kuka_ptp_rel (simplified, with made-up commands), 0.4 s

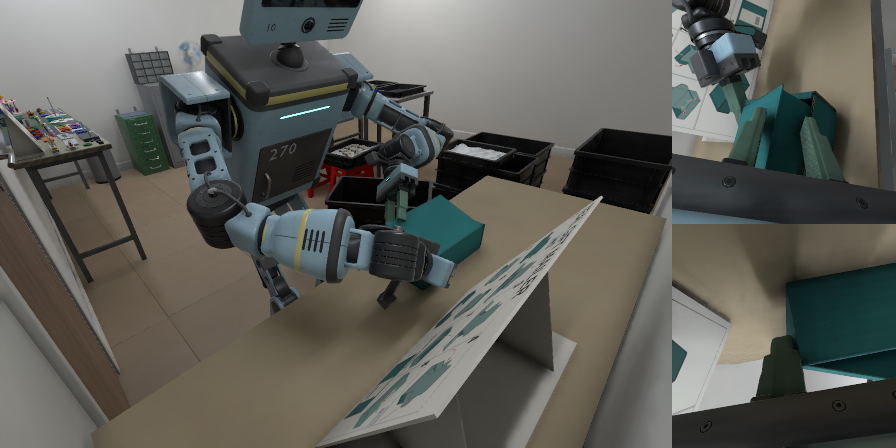R joints 100 26 -76 59 -57 65 -75, 632 -67 52, -4 80 -60, -100 -5 0, 0. L joints 87 33 -74 121 -148 50 -20, 499 -33 101, 52 -69 -50, -67 3 -74, 36. Torso joints 377. Base. Camera 886 -575 478, -64 59 -50, 70 71 -5

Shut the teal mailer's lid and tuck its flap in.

R: PTP_REL {A1 -0.18, A2 8.64, A3 4.38, A4 4.57, A5 4.07, A6 0.91, A7 3.14}
R: GRIP(30.0)
L: PTP_REL {A1 6.53, A2 -2.56, A3 1.45, A4 -9.72, A5 34.32, A6 6.13, A7 -3.66}
L: GRIP(50.4)
